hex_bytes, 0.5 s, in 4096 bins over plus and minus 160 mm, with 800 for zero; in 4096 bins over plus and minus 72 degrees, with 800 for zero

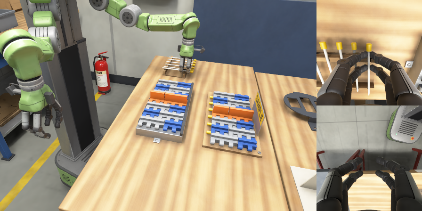R -329 462 517, 0 100 0, 24 0 97, 31, tips 19 -24 147, 18 24 147, -18 23 147, -18 -24 146. L 162 544 1106, 0 100 0, -25 0 -97, 1, tips 19 7 147, 18 -10 147, -18 -9 147, -18 8 147. Base. Camera 1434, 2 58 82, 100 -3 0

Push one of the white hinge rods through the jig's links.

800800800800800800C158008008008008008008008008008008008006B6A854E280D8015D0FFF800800800800800800800800800800800800800800800
